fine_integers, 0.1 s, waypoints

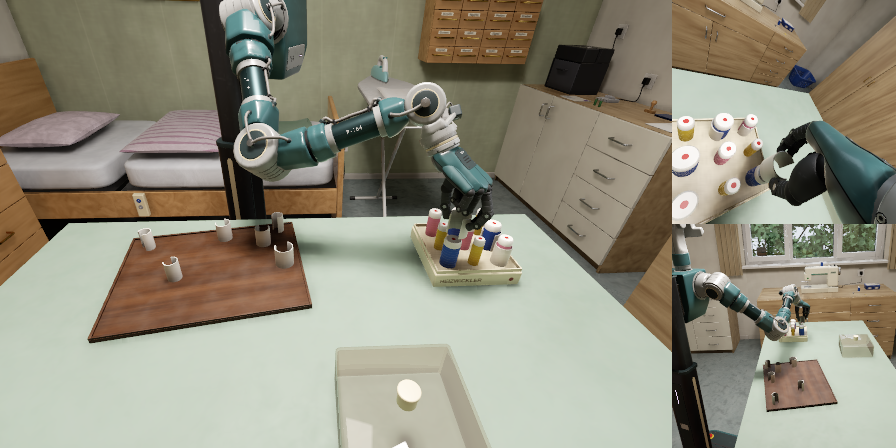R 581 -395 151, 0 0 -100, 90 -44 0, 34, tips 15 22 124, 24 71 125, 6 70 125, -10 43 56, -22 42 51. Base. Camera 473 -997 487, -19 82 -54, 97 24 3
58053,-39451,15099,26641,16579,-29,3368,1514,2158,12449,2393,7067,12538,582,6986,12506,-1022,4269,5620,-2196,4199,5114,0,0,0

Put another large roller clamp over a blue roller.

58056,-39435,14756,26621,16596,-89,1887,1538,3183,12246,2284,6754,12504,569,6480,12372,-1037,4291,5599,-2142,4156,5145,-9,-16,9
